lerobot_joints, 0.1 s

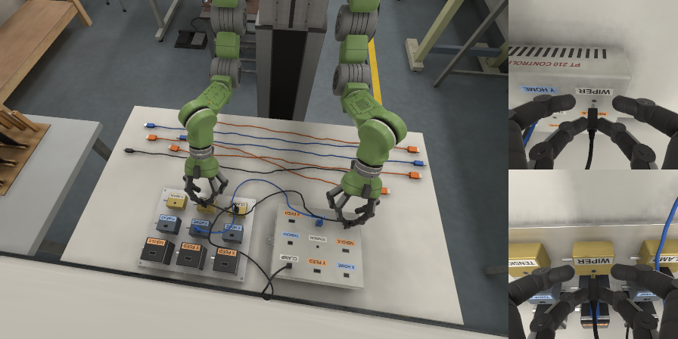R joints 1 1 33 83 147 105 56, 622 -200 888, 50 1 -87, 0 100 1, 36, tips 18 -26 131, 18 26 131, -18 12 145, -18 -12 145. L joints 4 0 46 73 150 107 53, 639 218 923, 50 -3 -86, 2 100 -3, 36, tips 18 26 130, 18 -26 131, -18 -12 146, -18 11 145. Torso joints 701. Base. Camera 864 5 1580, -46 -9 -89, -14 99 -3
{"right_j1.pos": 0.6, "right_j2.pos": 0.8, "right_j3.pos": 33.0, "right_j4.pos": 83.5, "right_j5.pos": 147.4, "right_j6.pos": 105.4, "right_j7.pos": 56.3, "right_grip.pos": 28, "right_thumb_x.pos": 18.4, "right_thumb_y.pos": -26.0, "right_thumb_z.pos": 130.7, "right_index_x.pos": 18.4, "right_index_y.pos": 25.6, "right_index_z.pos": 130.8, "right_middle_x.pos": -18.4, "right_middle_y.pos": 11.5, "right_middle_z.pos": 145.5, "right_ring_x.pos": -18.4, "right_ring_y.pos": -11.7, "right_ring_z.pos": 145.3, "left_j1.pos": 3.8, "left_j2.pos": -0.1, "left_j3.pos": 45.8, "left_j4.pos": 72.7, "left_j5.pos": 149.8, "left_j6.pos": 106.9, "left_j7.pos": 52.6, "left_grip.pos": 29, "left_thumb_x.pos": 18.4, "left_thumb_y.pos": 26.3, "left_thumb_z.pos": 130.4, "left_index_x.pos": 18.4, "left_index_y.pos": -25.7, "left_index_z.pos": 130.8, "left_middle_x.pos": -18.4, "left_middle_y.pos": -12.3, "left_middle_z.pos": 146.1, "left_ring_x.pos": -18.4, "left_ring_y.pos": 10.8, "left_ring_z.pos": 145.4, "t1.pos": 701.2, "forward.pos": 0.0, "left.pos": 0.0, "turn_left.pos": 0.0}

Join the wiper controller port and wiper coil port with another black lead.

{"right_j1.pos": 0.3, "right_j2.pos": 0.8, "right_j3.pos": 32.6, "right_j4.pos": 83.4, "right_j5.pos": 147.4, "right_j6.pos": 104.7, "right_j7.pos": 57.2, "right_grip.pos": 28, "right_thumb_x.pos": 18.4, "right_thumb_y.pos": -25.7, "right_thumb_z.pos": 131.1, "right_index_x.pos": 18.4, "right_index_y.pos": 26.1, "right_index_z.pos": 130.6, "right_middle_x.pos": -18.4, "right_middle_y.pos": -11.0, "right_middle_z.pos": 134.4, "right_ring_x.pos": -18.4, "right_ring_y.pos": 10.8, "right_ring_z.pos": 134.3, "left_j1.pos": 4.2, "left_j2.pos": -0.1, "left_j3.pos": 45.4, "left_j4.pos": 72.6, "left_j5.pos": 150.7, "left_j6.pos": 106.2, "left_j7.pos": 52.7, "left_grip.pos": 29, "left_thumb_x.pos": 18.4, "left_thumb_y.pos": 25.9, "left_thumb_z.pos": 130.9, "left_index_x.pos": 18.4, "left_index_y.pos": -26.3, "left_index_z.pos": 130.7, "left_middle_x.pos": -18.4, "left_middle_y.pos": 10.0, "left_middle_z.pos": 134.8, "left_ring_x.pos": -18.4, "left_ring_y.pos": -12.5, "left_ring_z.pos": 133.0, "t1.pos": 701.2, "forward.pos": 0.0, "left.pos": 0.0, "turn_left.pos": 0.0}
